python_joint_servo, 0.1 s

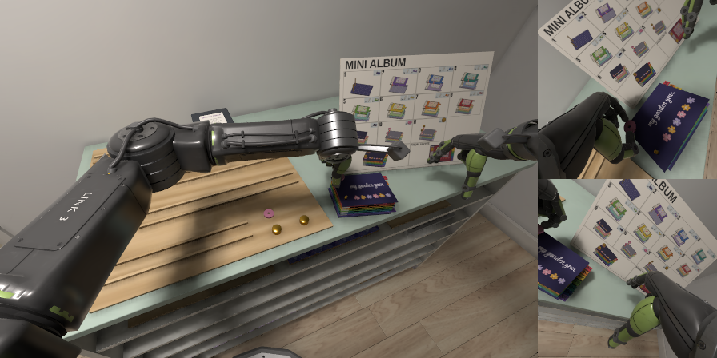R joints 86 73 -79 101 78 -61 19, 521 -366 897, 0 0 -100, 98 19 0, 96, tips 15 -11 123, 24 104 125, 7 106 126, -10 40 66, -21 39 59. L joints 86 3 -87 84 50 -75 73, 529 -124 862, 2 -8 -100, -97 23 -4, 11, tips 17 -26 107, 18 -60 108, 6 -44 67, -10 -41 60, -22 -40 55. Torso joints 306. Base. Head 6 46. Camera 103 5 1276, 69 7 -72, 10 -100 0
right.servo_j([1.500, 1.271, -1.387, 1.763, 1.362, -1.072, 0.339])
right.gripper.move(0.096)
right.move_thumb(0.015, -0.011, 0.123)
right.move_index(0.024, 0.104, 0.125)
right.move_middle(0.007, 0.106, 0.126)
right.move_ring(-0.010, 0.040, 0.066)
right.move_little(-0.021, 0.039, 0.059)
left.servo_j([1.501, 0.057, -1.519, 1.467, 0.872, -1.303, 1.272])
left.gripper.move(0.011)
left.move_thumb(0.017, -0.026, 0.107)
left.move_index(0.018, -0.060, 0.108)
left.move_middle(0.006, -0.044, 0.067)
left.move_ring(-0.010, -0.041, 0.060)
left.move_little(-0.022, -0.040, 0.055)
torso.move(0.306)
base.move(0.000, 0.000, 0.000)
head.move(0.100, 0.799)

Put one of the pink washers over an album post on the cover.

right.move_index(0.024, 0.105, 0.125)
right.move_middle(0.007, 0.105, 0.126)
right.move_little(-0.022, 0.039, 0.060)
left.servo_j([1.498, 0.056, -1.521, 1.467, 0.868, -1.301, 1.274])
left.gripper.move(0.007)
left.move_thumb(0.018, -0.028, 0.106)
left.move_index(0.019, -0.056, 0.107)
left.move_little(-0.021, -0.040, 0.054)
